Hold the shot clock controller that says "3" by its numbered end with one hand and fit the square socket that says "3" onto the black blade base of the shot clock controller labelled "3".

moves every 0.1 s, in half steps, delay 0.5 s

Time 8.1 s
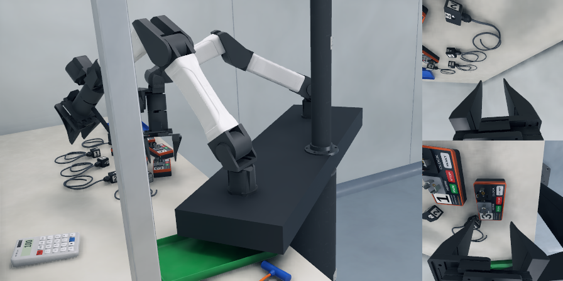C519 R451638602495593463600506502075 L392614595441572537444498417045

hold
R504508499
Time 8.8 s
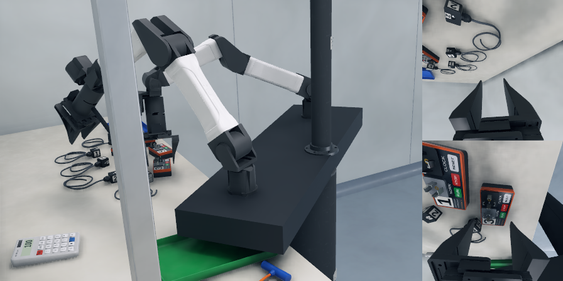C519 R450640603497592461599507508075 L392614595441572537444498417045

R500514497
hold
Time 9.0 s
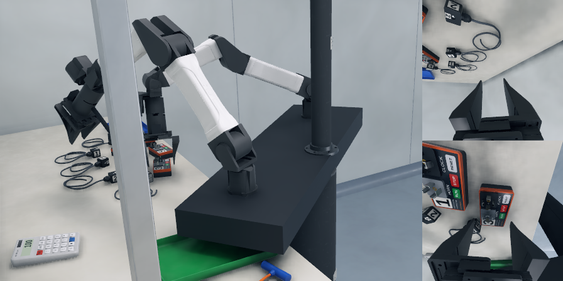C519 R450641603497592461599506508075 L392614595441572537444498417045

hold
R500504497500498500460
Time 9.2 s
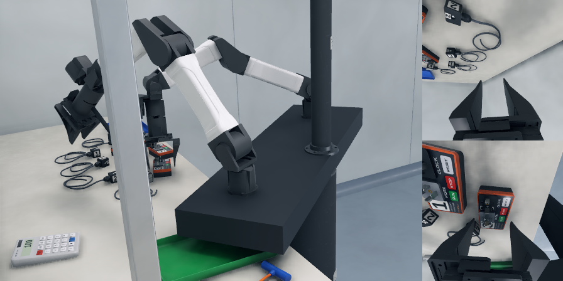C519 R451643603498592461599506508075 L392614595441572537444498417045

R500504497500498500460
R500502500500500500460
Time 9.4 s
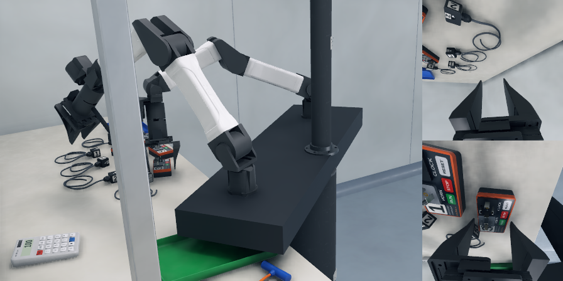C519 R450645603497592461599506508075 L392614595441572537444498417045

R500502500500500500460
R502502499500500500490
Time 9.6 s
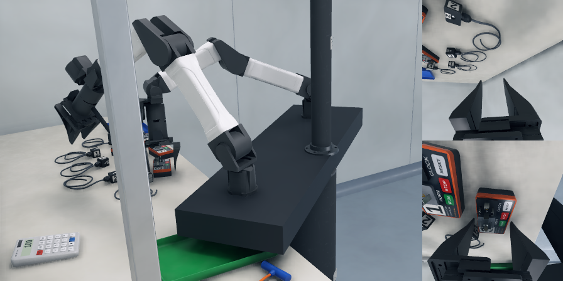C519 R450646603498592460599506509075 L392614595441572537444498417045

R500502500500500500490
R500502500500500500490
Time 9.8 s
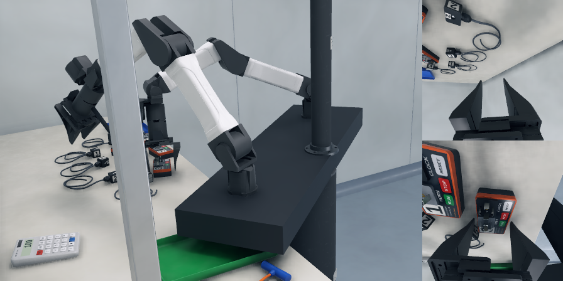C519 R451646603498592460599506509073 L392614595441572537444498417045

hold
R500502500
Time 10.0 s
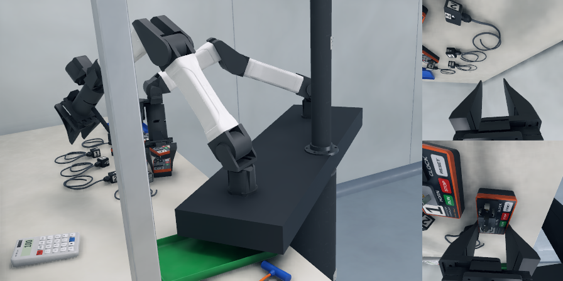C519 R451646603498592460599506509054 L392614595441572537444498417045

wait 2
R503498500
R504494499
R509488498499504498500
R510484497499510498500
R514484491497520500500
R515486487497530500500
R517490486497538500500
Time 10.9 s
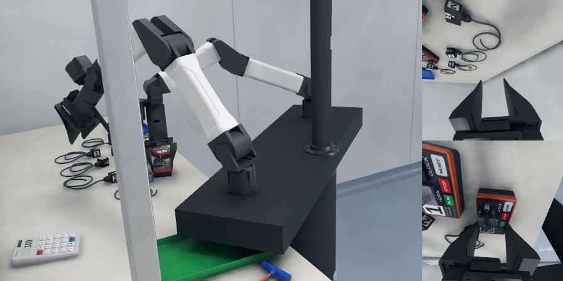C519 R451646603498592460599506509054 L392614595441572537444498417045

R518494487497540500500
R517494489497542500500
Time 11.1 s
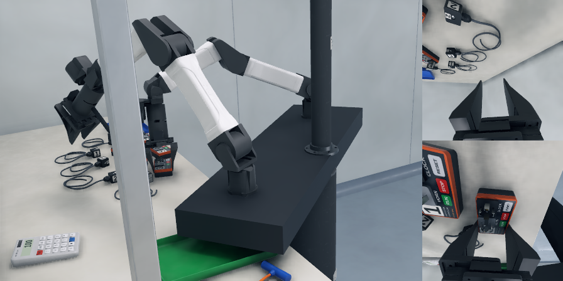C519 R451645603498592460599506509054 L392614595441572537444498417045

R517494489497542500500
R514494491497544500500
